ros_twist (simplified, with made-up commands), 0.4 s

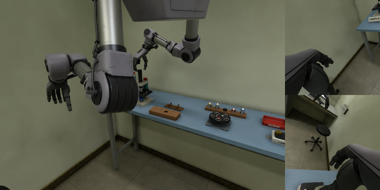R 445 -277 285, 2 -3 -100, 36 93 -2, 51, tips 15 14 124, 23 80 125, 5 81 125, -11 40 65, -27 38 59. L 331 300 256, 0 -1 -100, -99 14 -1, 96, tips 15 12 123, 26 -105 124, 5 -106 125, -16 -106 122, -40 -102 103. Base. Camera -405 537 561, 67 -64 -37, -71 -71 -4

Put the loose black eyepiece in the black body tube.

right_twist: {linear: {x: -0.087, y: 0.070, z: -0.006}, angular: {x: 0.00, y: 0.00, z: 0.00}}
right_gripper: {position: 0.059}
right_thumb: {thumb_x: 0.000, thumb_y: 0.000, thumb_z: 0.000}
right_index: {index_x: 0.000, index_y: 0.000, index_z: 0.000}
right_middle: {middle_x: 0.000, middle_y: 0.000, middle_z: 0.000}
right_ring: {ring_x: 0.000, ring_y: 0.000, ring_z: 0.000}
right_little: {little_x: 0.000, little_y: 0.000, little_z: 0.000}
left_twist: {linear: {x: 0.000, y: 0.000, z: 0.000}, angular: {x: 0.00, y: 0.00, z: 0.00}}
left_gripper: {position: 0.096}
left_thumb: {thumb_x: 0.000, thumb_y: 0.000, thumb_z: 0.000}
left_index: {index_x: 0.000, index_y: 0.000, index_z: 0.000}
left_middle: {middle_x: 0.000, middle_y: 0.000, middle_z: 0.000}
left_ring: {ring_x: 0.000, ring_y: 0.000, ring_z: 0.000}
left_little: {little_x: 0.000, little_y: 0.000, little_z: 0.000}
cmd_vel: {linear: {x: 0.000, y: 0.000}, angular: {z: 0.000}}
